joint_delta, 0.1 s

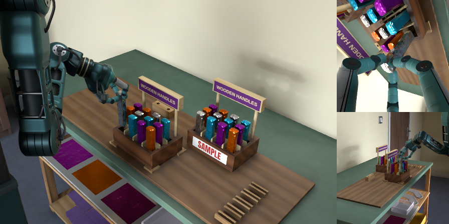R joints -46 -17 138 -65 -100 -87, 364 67 223, 57 0 -82, -41 87 -28, 20, tips 0 -22 152, 8 5 150, -20 12 152. Torso joints 787. Base. Camera -260 -766 834, 60 58 -55, 70 -71 2

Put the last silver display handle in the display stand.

R502493499502508512485t499515493i500499500m515484490 B500500500
